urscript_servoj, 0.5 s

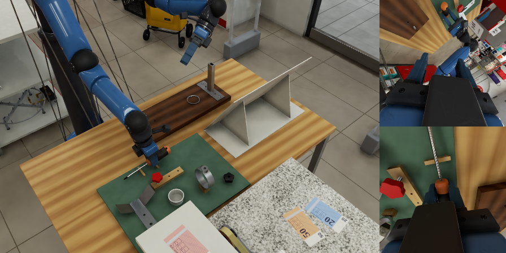R joints 27 29 56 9 -85 94, 559 -424 46, 8 14 -99, -85 53 1, 29. L joints -19 45 62 52 -100 46, 585 -146 314, -26 -73 -63, 35 -68 65, 62. Torso joints 817. Base. Camera 1001 -1132 1073, -26 64 -72, 93 37 -1
servoj([0.4793, 0.5015, 0.9824, 0.1615, -1.4807, 1.6330]) # right
rq_move(177) # right
servoj([-0.3380, 0.7831, 1.0742, 0.9138, -1.7532, 0.8109]) # left
rq_move(87) # left
set_torso([0.817])
set_base([0.000, 0.000, 0.0000])

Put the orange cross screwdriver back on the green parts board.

servoj([0.4771, 0.4939, 0.9859, 0.1556, -1.4667, 1.6341]) # right
rq_move(251) # right
servoj([-0.3377, 0.7828, 1.0750, 0.9142, -1.7538, 0.8111]) # left
set_base([0.000, 0.000, -0.0005])
